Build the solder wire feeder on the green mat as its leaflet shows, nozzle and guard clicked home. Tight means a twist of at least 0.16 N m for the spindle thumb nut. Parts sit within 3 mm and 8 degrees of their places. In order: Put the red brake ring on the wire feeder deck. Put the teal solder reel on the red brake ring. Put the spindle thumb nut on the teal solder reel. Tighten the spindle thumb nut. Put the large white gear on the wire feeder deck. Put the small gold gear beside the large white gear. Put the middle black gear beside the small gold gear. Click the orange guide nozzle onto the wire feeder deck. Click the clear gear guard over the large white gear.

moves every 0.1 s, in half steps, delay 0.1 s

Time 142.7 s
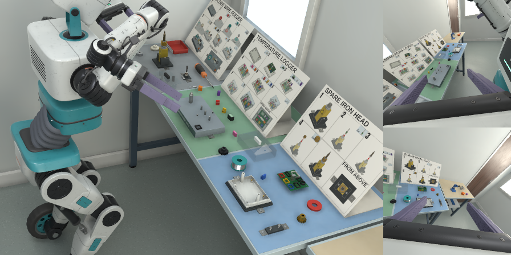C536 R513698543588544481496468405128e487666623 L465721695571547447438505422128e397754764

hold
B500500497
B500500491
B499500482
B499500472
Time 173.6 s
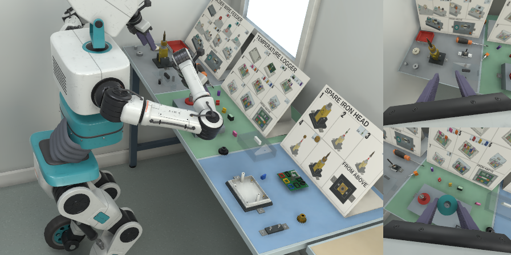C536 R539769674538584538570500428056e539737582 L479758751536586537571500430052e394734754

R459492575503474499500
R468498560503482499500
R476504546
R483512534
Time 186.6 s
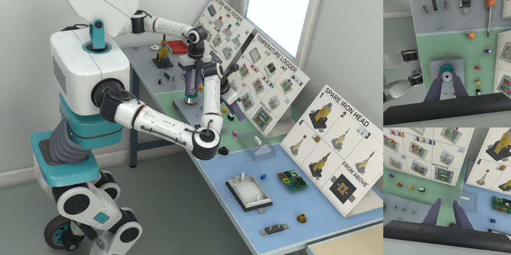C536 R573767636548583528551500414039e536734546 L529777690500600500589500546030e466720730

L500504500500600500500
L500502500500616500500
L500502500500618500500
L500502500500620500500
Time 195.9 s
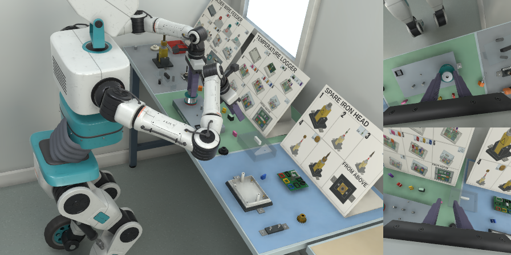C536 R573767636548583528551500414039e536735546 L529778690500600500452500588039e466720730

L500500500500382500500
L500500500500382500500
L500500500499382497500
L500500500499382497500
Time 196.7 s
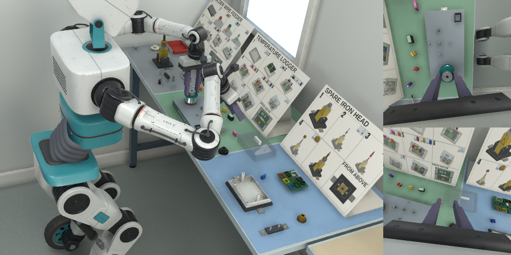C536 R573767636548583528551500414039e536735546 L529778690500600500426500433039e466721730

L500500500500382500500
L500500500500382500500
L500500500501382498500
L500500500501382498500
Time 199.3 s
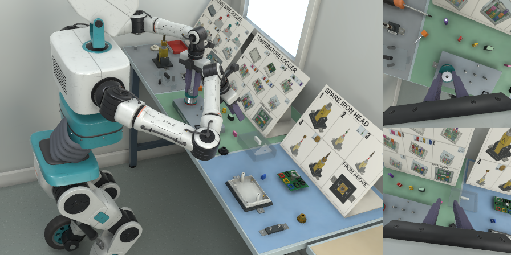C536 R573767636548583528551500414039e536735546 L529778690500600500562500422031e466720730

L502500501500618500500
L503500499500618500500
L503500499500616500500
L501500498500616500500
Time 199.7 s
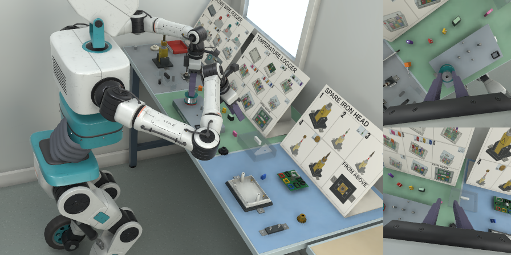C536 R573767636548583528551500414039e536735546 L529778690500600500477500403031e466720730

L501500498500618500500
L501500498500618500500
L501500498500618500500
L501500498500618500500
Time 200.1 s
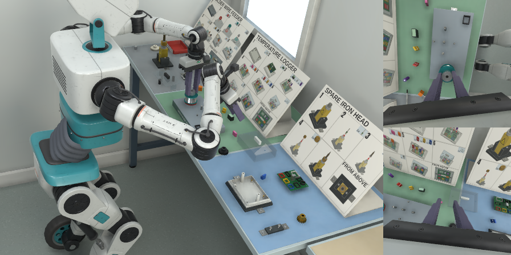C536 R573767636548583528551500414039e536735546 L529778690500600500410500457031e466720730

L501500498500618500500
L501500498500618500500
L501500498500618500500
L501500498500618500500
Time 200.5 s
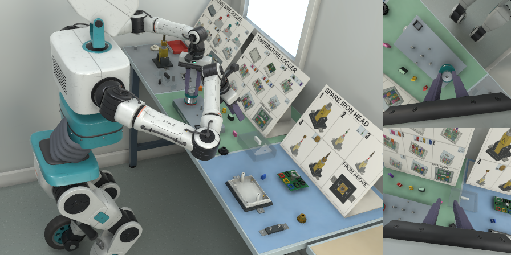C536 R573767636548583528551500414039e536735546 L529778690500600500410500544031e466720730

L501500498500618500500
L501500498500618500500
L499500497500618500500
L498500499500610500510
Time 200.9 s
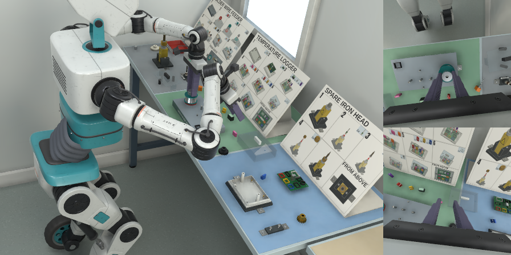C536 R573767636548583528551500414039e536735546 L529778690500600500478500598031e466720730

L500500500500568500508
L500500500500524500500
hold
L500500500500492500500
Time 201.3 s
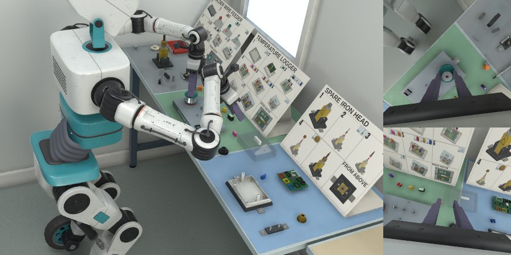C536 R573767636548583528551500414039e536735546 L529778690500600500520500598041e466720730

L500500500500450500500
L500500500500406500500
L500500500500386500500
L500500500500382500500
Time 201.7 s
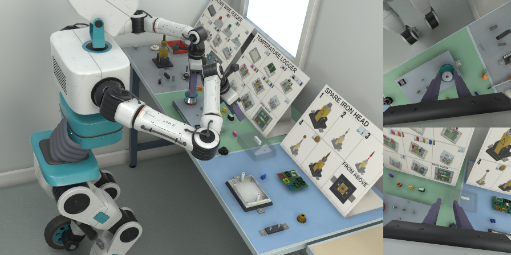C536 R573767636548583528551500414039e536735546 L529778690500600500473500596039e466720730

L500500500500382500500
L500502500500382500500
L500502500500382500500
L500500500500382500500
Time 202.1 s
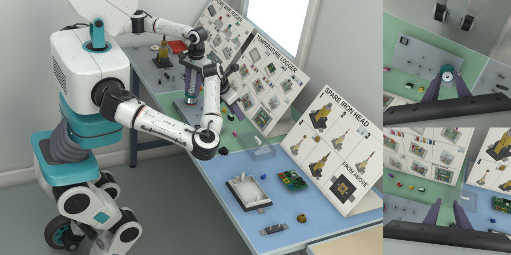C536 R573767636548583528551500414039e536735546 L529778690500600500408500538039e466720730

L500498500500382500500
L500500500501382498500
L500500500499382497500
L500500500498382499500
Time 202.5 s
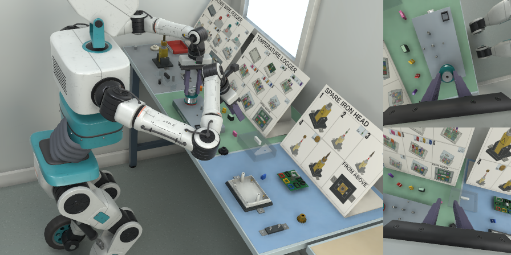C536 R573767636548583528551500414039e536735546 L529778690500600501413500451039e466721730

L500500500500384500500
L500500500500384500500
L500500500500382500500
L500500500500382500500
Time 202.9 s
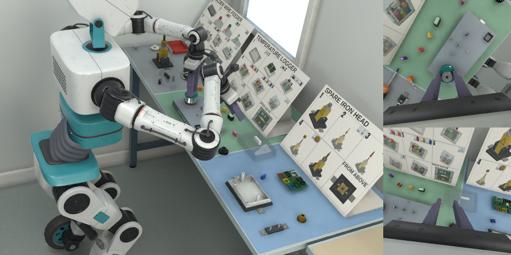C536 R573767636548583528551500414039e536735546 L529778690500600500484500401039e466721730

L500500500500382500500
L500500500500382500500
L500500500500382500500
L500500500501382498500
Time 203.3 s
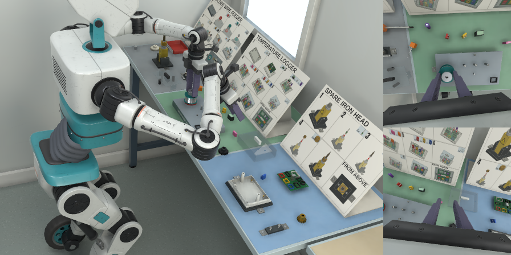C536 R573767636548583528551500414039e536735546 L529778690499600500567500426039e466721730

L500500500501382498500
L500500500500384500500
L500500500500384500500
L500500500500390500461
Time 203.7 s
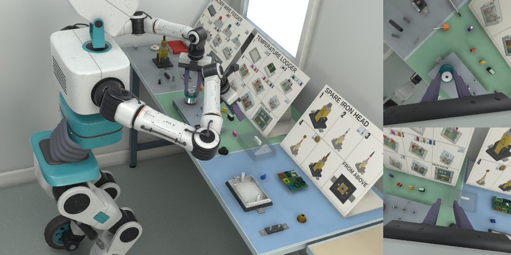C536 R573767636548583528551500414039e536735546 L529778690500600500600500506039e466722730

L500500500500432500500
L500500500500476500500
hold
hold
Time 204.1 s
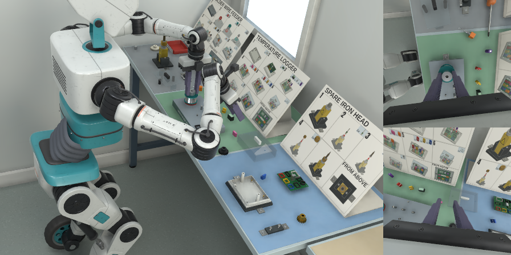C536 R573767636548583528551500414039e536735546 L529778690500600500588500547031e466722730

hold
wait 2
L500500500500550500500
L500500500500600500500
L500500500500616500500
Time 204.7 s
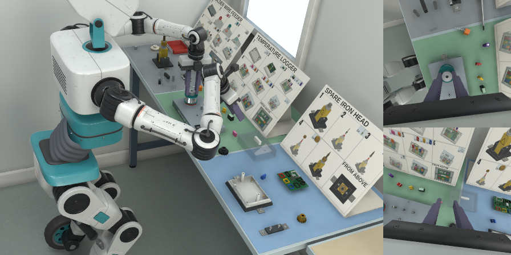C536 R573767636548583528551500414039e536735546 L529778690500600500599500511030e466722730

L500500500500618500500
L502500501500618500500
L502500501500618500500
L502500501500618500500
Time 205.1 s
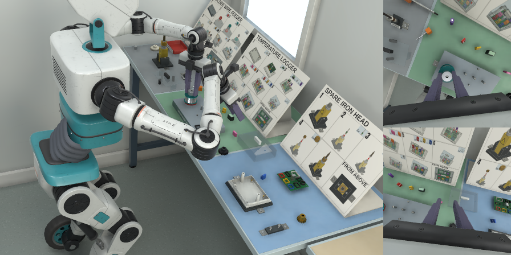C536 R573767636548583528551500414039e536735546 L529778690500600500570500429030e466721730

L502500501500618500500
L502500501500618500500
L503500499500618500500
L503500499500618500500
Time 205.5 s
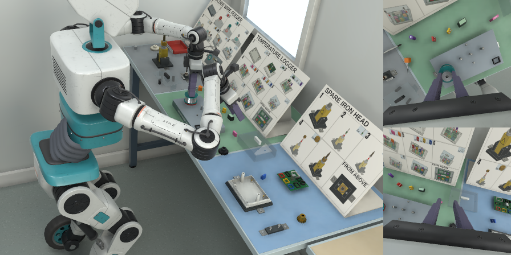C536 R573767636548583528551500414039e536735546 L528778690500600500488500401030e466721730

L503500499500618500500
L503500499501618498500
L501500498501618498500
L501500498500618500500
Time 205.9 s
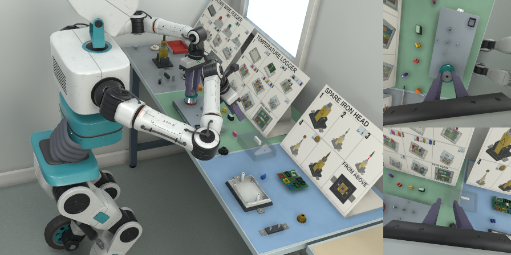C536 R573767636548583528551500414039e536735546 L529779690500600500415500447030e466721730

L501500498500618500500
L501500498501618498500
L501500498500618500500
L501500498500618500500
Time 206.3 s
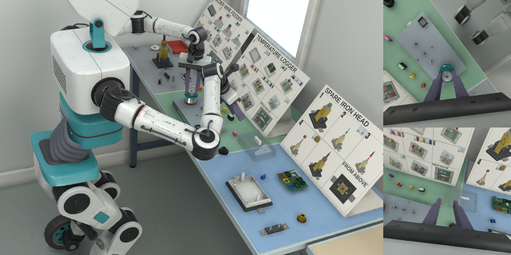C536 R573767636548583528551500414039e536735546 L529779690500600500406500534030e466721730

L499500497500618500500
L499500497500618500500
L499500497500618500500
L499500497500618500500
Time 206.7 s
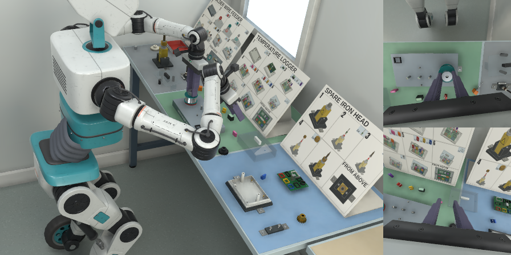C536 R573767636548583528551500414039e536735546 L529779690500600500468500595030e466720730

L498500499500610500510
L498500499500568500509
hold
L500500500
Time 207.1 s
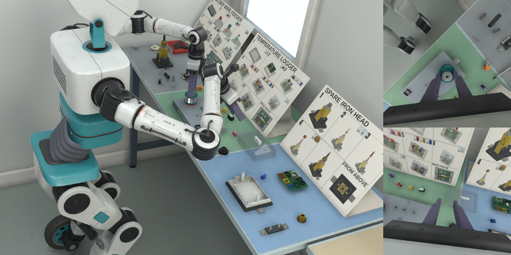C536 R573767636548583528551500414039e536735546 L529779690500600500520500598039e466720730

L502500501500492500500
L500500500500454500500
L500500500500414500500
L499500502500396500500
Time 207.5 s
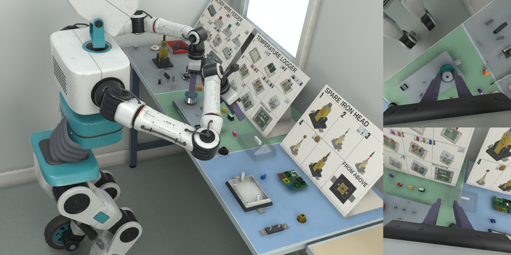C536 R573767636548583528551500414039e536735546 L529779690500600500486500599039e466720730

L499502502500392500500
L500502500500392500500
L500500500500392500500
L500498500500392500500
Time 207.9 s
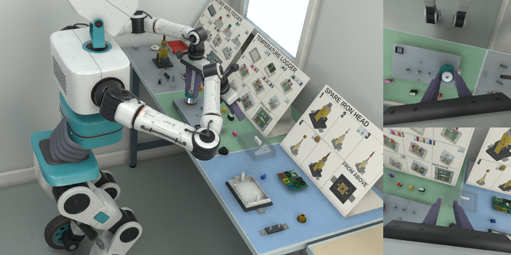C536 R573767636548583528551500414039e536735546 L529779690500600500418499557039e466721730

L500500500498392499500
L501500498499392497500
L500500500500392500500
L500500500500392500500
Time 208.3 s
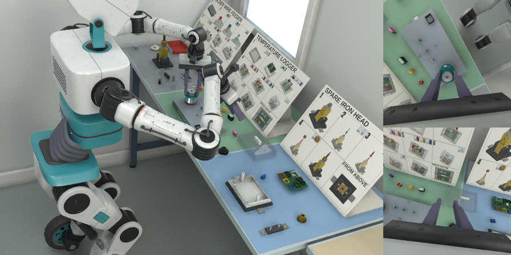C536 R573767636548583528551500414039e536735546 L529779690500600500402500478039e466721730

L500500500500392500500
L500500500500392500500
L500500500500392500500
L500500500500392500500
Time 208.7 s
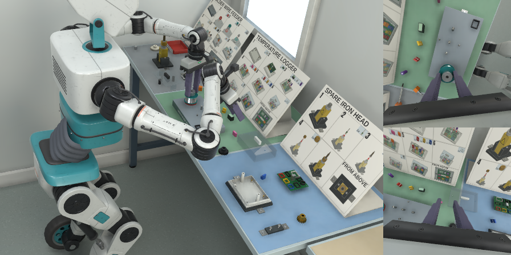C536 R573767636548583528551500414039e536735546 L529779690499600500450500413039e466721730

L500500500498392499500
L500500500501392498500
L500500500500392500500
L501500498500394500500
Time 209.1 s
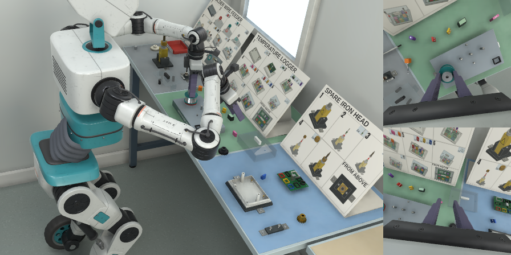C536 R573767636548583528551500414039e536735546 L529779690500600500530500405039e466722730

Re500502500 L500500500500392500500e500494500
L500500500500392500500
L500498500500400500460
L500500500500438500500
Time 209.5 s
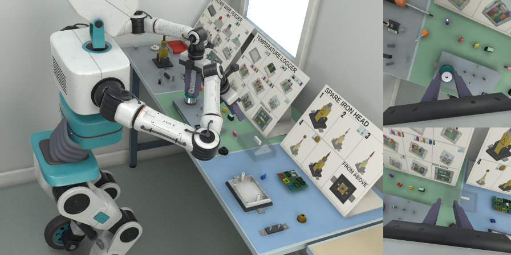C536 R573767636548583528551500414039e536735546 L529779690500600500589500455039e466721730

hold
L500500500500498500500
L500500500500500500500
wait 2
L500500500500550500500
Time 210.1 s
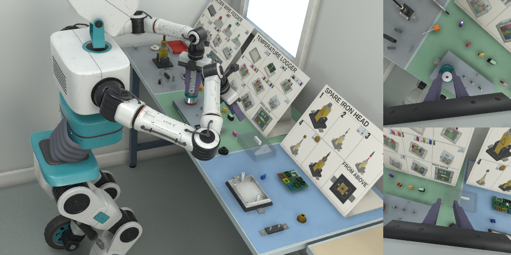C536 R573767636548583528551500414039e536735546 L529779690500600500593500463031e466721730

L500500500500600500500
L500500500500616500500
L500500500500616500500
L501500498500618500500
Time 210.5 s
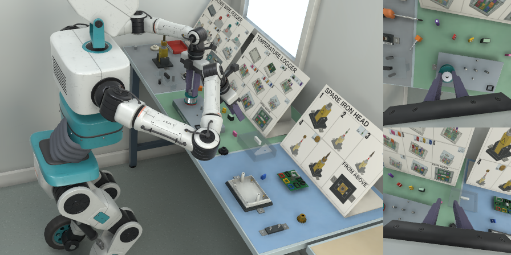C536 R573767636548583528551500414039e536735546 L529779690500600500547500412031e466721730

L501500498500618500500
L501500498500618500500
L501500498500618500500
L501500498500618500500
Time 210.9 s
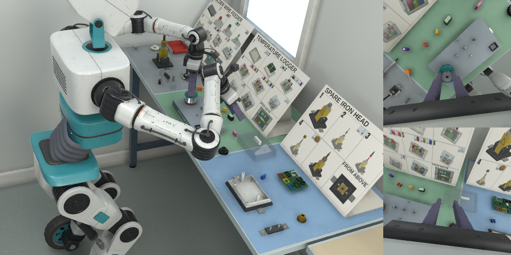C536 R573767636548583528551500414039e536735546 L529779690500600500460500408031e466721730

L501500498500618500500
L501500498500618500500
L501500498500618500500
L501500498500618500500
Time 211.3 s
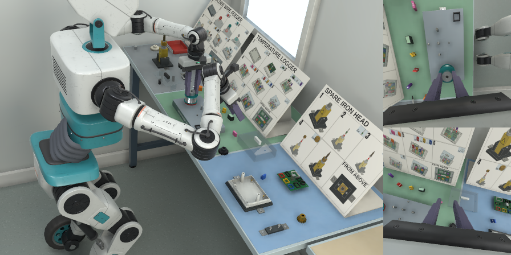C536 R573767636548583528551500414039e536735546 L529779690500600500403500474031e466721730

L501500498500614500500
L501500498500594500500
L501500498500574500500
L501500498500566500500
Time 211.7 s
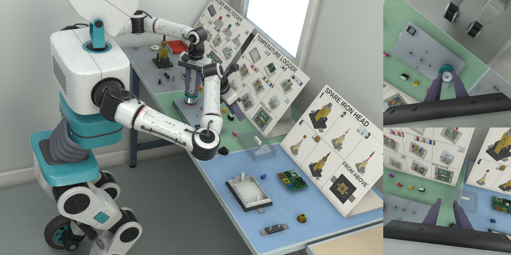C536 R573767636548583528551500414039e536735546 L529779690500600500413500549031e466721730

L501500498500564500500
L501500498500566500500
L500500500501566498500
L500500500501566498500
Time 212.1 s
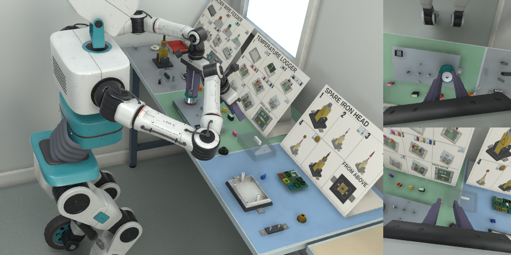C536 R573767636548583528551500414039e536735546 L529779690500600500446500584030e466720730

L501500498500562500500
L501500498499542502500
hold
hold
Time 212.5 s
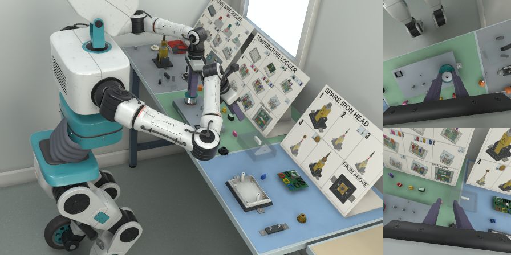C536 R573767636548583528551500414039e536735546 L529779690500600500477500597031e466720730

hold
hold
L500500500501502498512
hold
L498500499500502500500
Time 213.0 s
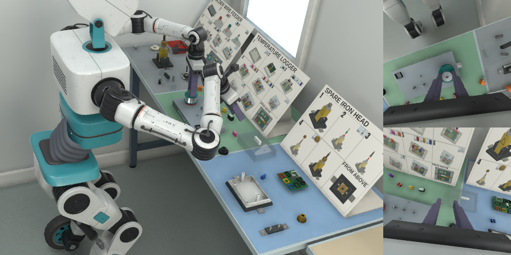C536 R573767636548583528551500414039e536735546 L529779690500600500478500597032e466720730

hold
hold
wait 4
L502500501
hold
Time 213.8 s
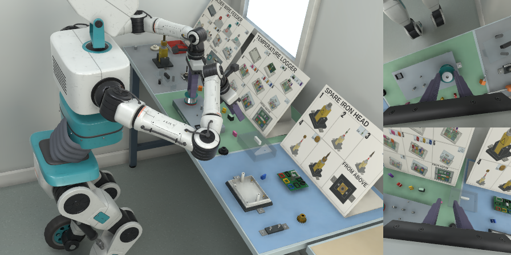C536 R573767636548583528551500414039e536735546 L529779690500600500478500598043e466720730

hold
hold
L497484501
L492468507500500500496
L474460529
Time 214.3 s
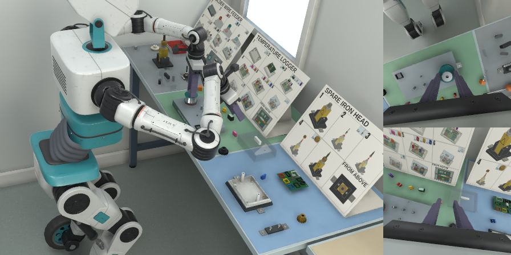C536 R573767636548583528551500414039e536735546 L528776690500600500478500598043e465719731

L458464545500496500500
L456480544497474505500
L465494533497450510500
L465502533496442511500
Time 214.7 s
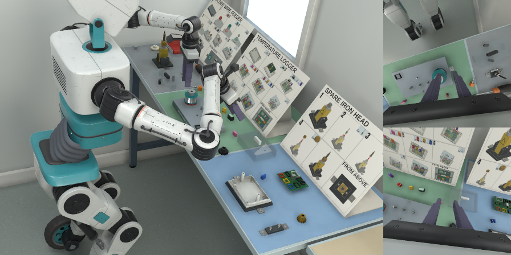C536 R573767636548583529552500414039e536735546 L520770699498600499465501594039e458717738

L458504540495444509500
L445506556493444508500
R500500500 L434506566492444509500
L430506573491442508500
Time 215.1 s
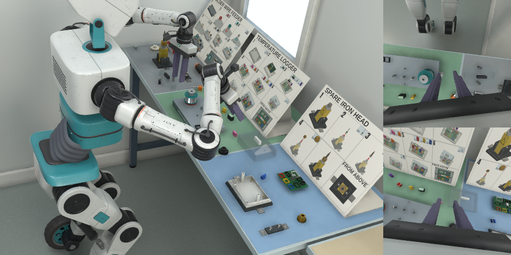C536 R573767636547583529552500414039e536735546 L510771709494600492428501570039e445719746

L432506574492438507500
L433508575490436506500
L437508577488436505500
L442506575488434505500
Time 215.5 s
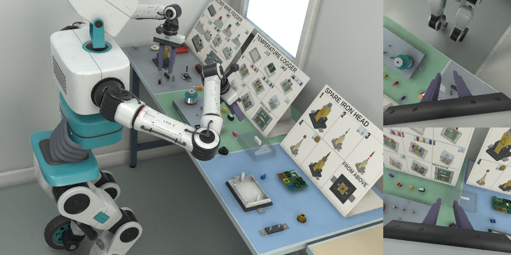C536 R573767636547583529552500414039e536735546 L495773726496598482404501529039e423722754

L448506574487434502500
L453506572488434500500
L455506573488432500500
L462504570488432497500
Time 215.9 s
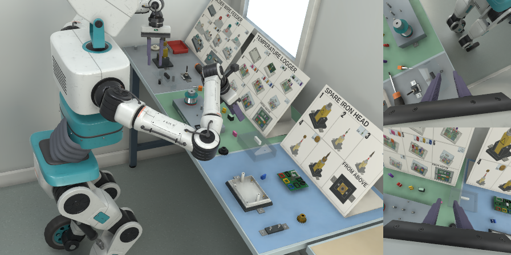C536 R573767636547583529552500414039e536735546 L483774742506596473403500477039e403723756

L467504569490434494500
L471504569491434492500
L475504571491434492500
L477504579493434492500
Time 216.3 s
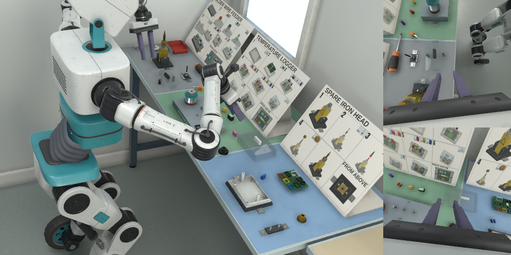C536 R573767636547583529552500414039e536735546 L476775758525593473427500432039e387723753

L480504586493434492500
L486504591494434490500
L494506594497434489500
L504506593500434488500
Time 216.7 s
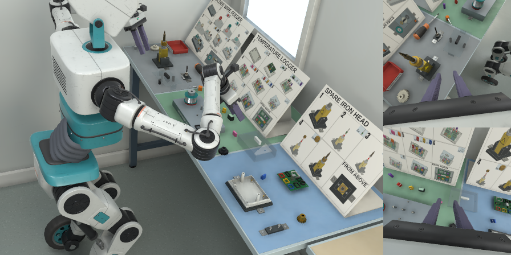C536 R573767636548583529551500414039e536735546 L473776777543589486470499405039e378722750

L512504590501434487500
L520502597503432488500
L527502601503434488500
L526502591504436489500
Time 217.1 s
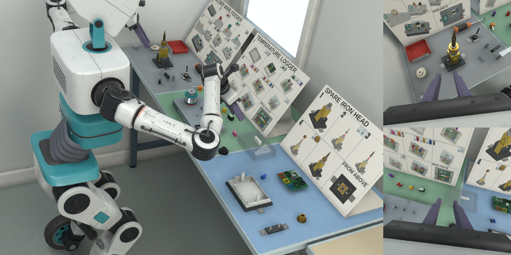C536 R573767636548583528551500414039e536735546 L476777798552585510520500402039e379722750

L520502577506440490500
L515502562508442491500
L513506554507448492500
L514514552505468496500e532504512
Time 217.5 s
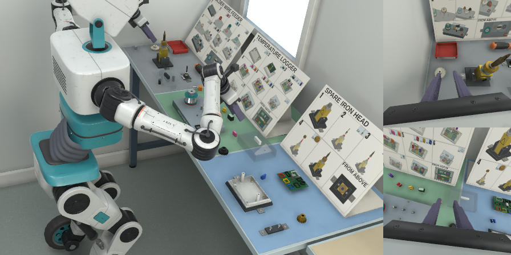C536 R573767636548583528551500414039e536735546 L480778814547580536561499421039e384724752

L514524547e534502513
L510530534
L505528515
L500520504
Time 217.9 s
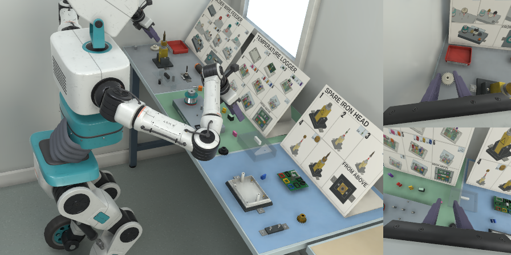C536 R573767636548583528551500414039e536735546 L482783823545579541568499427039e389725754

L501512503
hold
hold
hold
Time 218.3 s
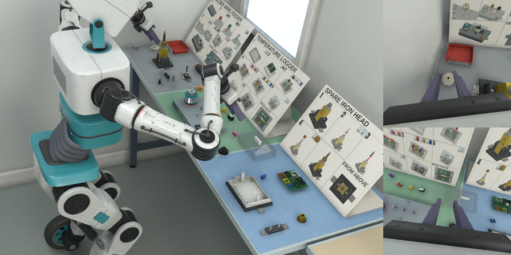C536 R573767636548583528551500414039e536735546 L482785824545579542568500427039e390725754

L503514502500500500497
L507528504500500500492
L506532501
L503528502
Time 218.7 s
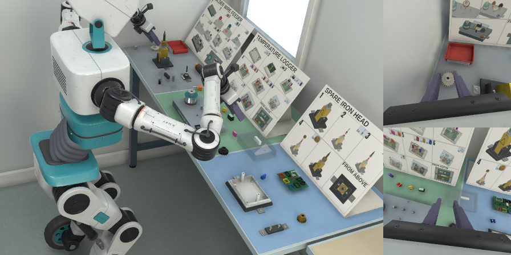C536 R573767636548583528551500414039e536735546 L483789824545579541568500427037e391726754

L502518501
hold
hold
L500498500500500500469
